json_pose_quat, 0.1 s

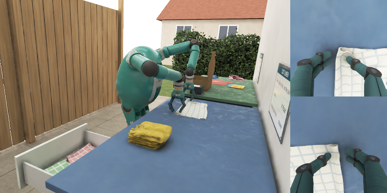R 355 -200 846, 1 0 -100, -100 0 -1, 36, tips 0 -27 146, 12 26 146, -12 26 147. L 356 140 846, 2 1 -100, 100 -2 2, 37, tips 0 28 145, 12 -26 146, -12 -26 147. Base. Camera 695 -1500 1290, -40 88 -26, 91 42 4
{"right": {"position": [0.355, -0.200, 0.846], "rotation": [0.002, -0.706, 0.709, -0.002], "gripper": 0.036, "thumb": [0.000, -0.027, 0.146], "index": [0.012, 0.026, 0.146], "middle": [-0.012, 0.026, 0.147]}, "left": {"position": [0.356, 0.140, 0.846], "rotation": [0.003, 0.716, 0.698, 0.009], "gripper": 0.037, "thumb": [0.000, 0.028, 0.145], "index": [0.012, -0.026, 0.146], "middle": [-0.012, -0.026, 0.147]}, "base": [0.000, 0.000, 0.000]}

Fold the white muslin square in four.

{"right": {"position": [0.351, -0.200, 0.846], "gripper": 0.037, "thumb": [0.000, -0.028, 0.146], "index": [0.012, 0.026, 0.147], "middle": [-0.012, 0.027, 0.146]}, "left": {"position": [0.351, 0.140, 0.846], "gripper": 0.036, "thumb": [0.000, 0.027, 0.145], "middle": [-0.012, -0.027, 0.147]}}
